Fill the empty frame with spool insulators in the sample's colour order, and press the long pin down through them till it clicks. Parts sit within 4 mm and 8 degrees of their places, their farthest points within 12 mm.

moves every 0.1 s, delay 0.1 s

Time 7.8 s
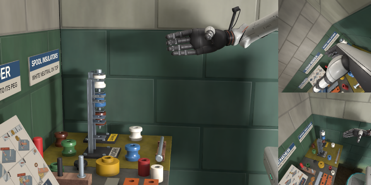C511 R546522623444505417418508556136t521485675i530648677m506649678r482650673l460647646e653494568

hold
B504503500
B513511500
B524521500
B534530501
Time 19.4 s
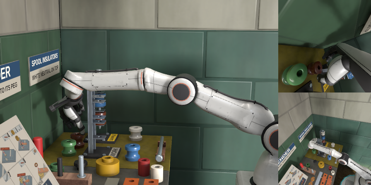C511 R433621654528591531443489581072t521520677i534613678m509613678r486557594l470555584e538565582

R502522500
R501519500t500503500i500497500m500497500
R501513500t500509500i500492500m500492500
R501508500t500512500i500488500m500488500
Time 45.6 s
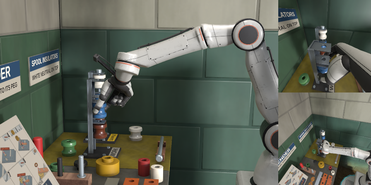C511 R461593632448584516526498597063t522525676i533609678m509609677r486558590l469556580e587516567

Rr500500503l501500502
Rl500500502
Rr500499502l500500502
R505499499t500495501i501504500m500504501
R511498499l501499501
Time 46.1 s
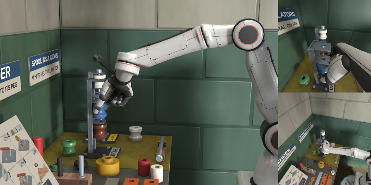C511 R461593632448584516526498597065t522524676i533610678m509610678r486557594l469556584e588516567

R520498498t500496500
R529498498499501500500i500501500m500501500
R536502503500502501500
R539510514501504502500
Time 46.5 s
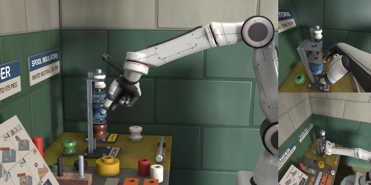C511 R472593631447583516527498596072t522520676i534613678m509613678r486557594l470555584e598513565

R539517525501506502500
R536521533500507502500
R532522537500507502500
R530523540501508502500
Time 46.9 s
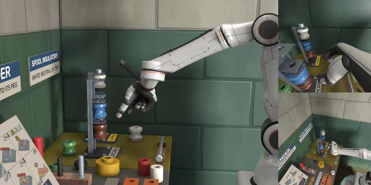C511 R486600642446581521534499594072t522520676i534613678m509613678r486557594l470555584e603512565

R527523540502508502500
R525524540501507502500
R524524539501507502500
R522524537501507502500
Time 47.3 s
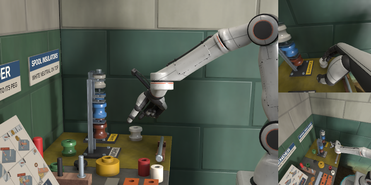C511 R498611660445579527544499590072t522520676i534613678m509613678r486557594l470555584e602512569

R517521532501507502500
R512519526501506502500
R507514518501505502500
R503509511
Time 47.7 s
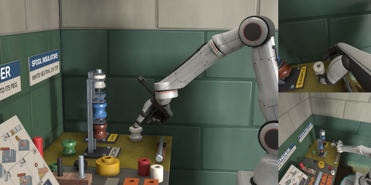C511 R504620673445577532551501586072t522520676i534613678m509613678r486557594l470555584e597514574

R501505506501502500500
hold
hold
hold
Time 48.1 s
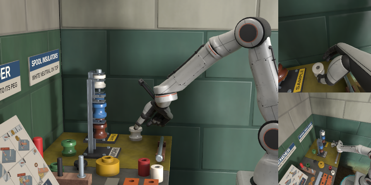C511 R505622675445577534553500585072t522520676i534613678m509613678r486557594l470555584e594515576

hold
hold
R500500499
hold
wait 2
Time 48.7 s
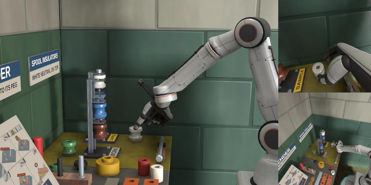C511 R505622675445577534553500585072t522520676i534613678m509613678r486557594l470555584e594515577

R498503501
R496508503
R492514505
R490517506
R490518506501500501500
